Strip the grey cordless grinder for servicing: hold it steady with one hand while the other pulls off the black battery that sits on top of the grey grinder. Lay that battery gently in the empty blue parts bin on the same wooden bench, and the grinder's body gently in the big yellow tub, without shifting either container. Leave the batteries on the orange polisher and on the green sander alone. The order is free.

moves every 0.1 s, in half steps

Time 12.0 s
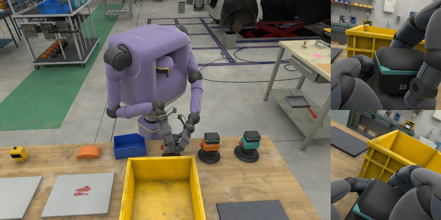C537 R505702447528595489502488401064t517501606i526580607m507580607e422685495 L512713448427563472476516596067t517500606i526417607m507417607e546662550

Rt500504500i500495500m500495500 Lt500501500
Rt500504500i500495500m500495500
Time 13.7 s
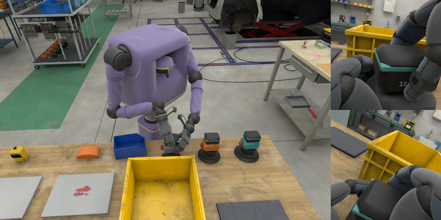C537 R505699447528595489502488401054t517505606i526574606m507574606e423685494 L512713448427562472476516596061t517498606i526421606m507421606e546662550

R499462504
R498468502
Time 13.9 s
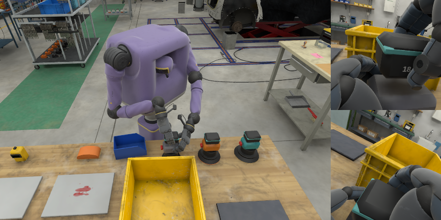C537 R505696447528595489502488401054t517505606i526574606m507574606e424685494 L512713448427562472476516596061t517498606i526421606m507421606e546662550

R498476502
hold
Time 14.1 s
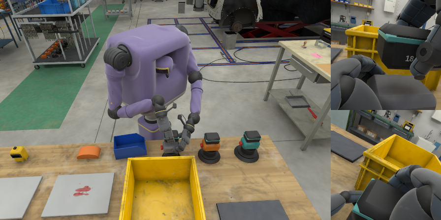C537 R505693447528595489502488401054t517505606i526574606m507574606e425685493 L512713448427562472476516596061t517498606i526421606m507421606e546662550

hold
hold
hold
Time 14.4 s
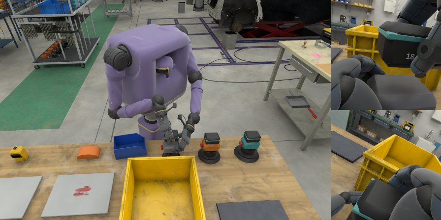C537 R505693447528595489502488401054t517505606i526574606m507574606e425685493 L512713448427562472476515596061t517498606i526421606m507421606e546662550

R497492505 Lt502464494i500525496m500514499
R489488508500504500500 Lt501484500i500511500m500506500
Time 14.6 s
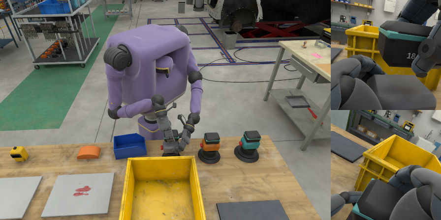C537 R505693447528595489502488401054t517505606i526574606m507574606e425685493 L512713448427562472476515596061t517498606i526421606m507421606e546662550

R478488511500512500500 Lt500501500i500499500m500499500
R468492513502518502500 Lt500503500i500497500m500497500
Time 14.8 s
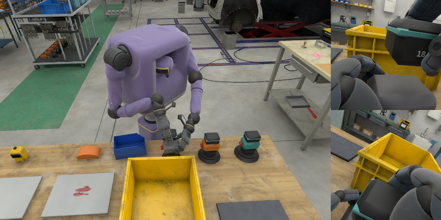C537 R502692448527596488496489401054t517505606i526574606m507574606e424685494 L512713448427562471476516596064t517499606i526419606m507419606e546662550

R458498515502524502500 Lt500504500i500495500m500495500
R450504516500528502500 Lt500514498i500488500m500488500
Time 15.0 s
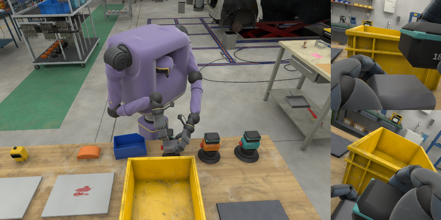C537 R497693449525596486486489401054t517505606i526574606m507574606e423686497 L512713448427562471476516596070t517502606i526416606m507416606e546662550

R446508517501530504500 Li500487500m500490500
R446508517503532504500 Lt500508498i500492500m500493500
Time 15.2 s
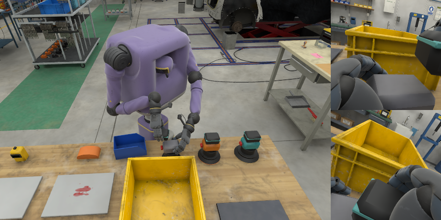C537 R491694451522596484475490404054t517505606i526574606m507574606e421686501 L512713448427562471476516596082t517512604i526408607m507408607e546662550

R446510515503534504500 Lt500501500i500498500
R446510515501534504500 Li500501500m500501500
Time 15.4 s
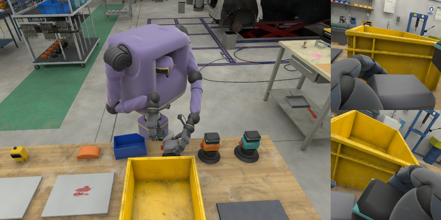C537 R485696452519597482463490408054t517505606i526574606m507574606e420685505 L512713448427562471476516596082t517512604i526407607m507407607e546662550

R446510517501532504500 L501494504
R446510517503532504500 L505490503
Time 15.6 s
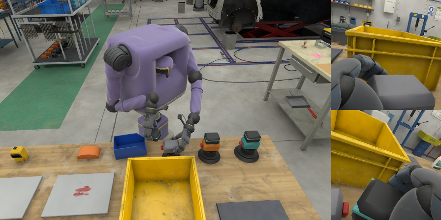C537 R479697454516597481452490413054t517505606i526574606m507574606e418685509 L512713448427562471476516596082t517511604i526408607m507408607e546662550

R446510517503534504500 L515480505e529486500
R448510515501532504500 L522472508
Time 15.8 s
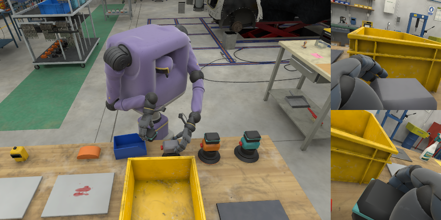C537 R473699455512597480442491419054t517505606i526574606m507574606e417685513 L514711448427562471476516596082t517511604i526408607m507408607e549661550

R448510515501532504500 L533462512
R446510517503534504500 L538456515502500500500
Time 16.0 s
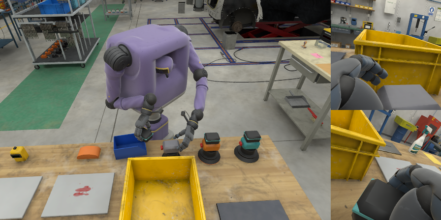C537 R467700457508597479432490427054t517505606i526574606m507574606e416684517 L518707449427562471476516596082t517511604i526408607m507408607e555658551

R446510517503532504500 L546452525
R446510517503532504500 L550452537
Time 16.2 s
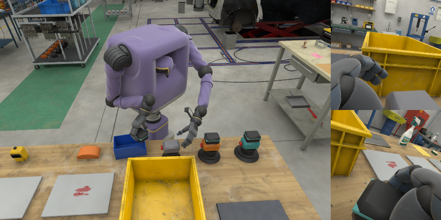C537 R461702458505598479424490436054t517505606i526574606m507574606e415683520 L523702452428563471476516596082t517511604i526408607m507408607e562654553

R444508518501532504500 L556454552
R444506518501532504500 L558456564
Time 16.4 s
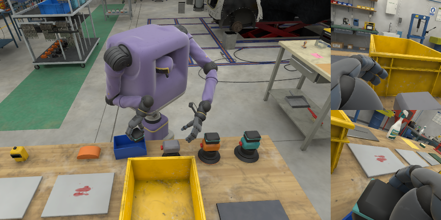C537 R455703460501598479417489446054t517505606i526574606m507574606e415682524 L530697458428563471475516596082t517511604i526408607m507408607e571650558

R450504514503530504500 L554460562
R458502513503526504500 L546466554
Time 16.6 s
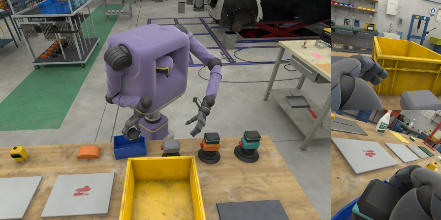C537 R450704461498598481411489455054t517505606i526574606m507574606e414682526 L535693464428563471475516596082t517511604i526408607m507408607e578646564

R469502510500518502500 L535474540
R481500506500510502500 L519482525
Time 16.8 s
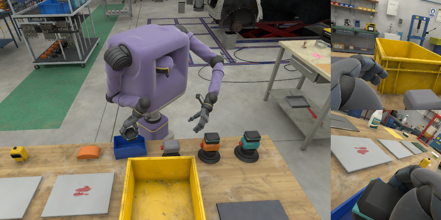C537 R447705462496598481409488460054t517505606i526574606m507574606e414681528 L539691468428563471476516596082t517511604i526408607m507408607e582644569

R491498504 L509490513
R496496503
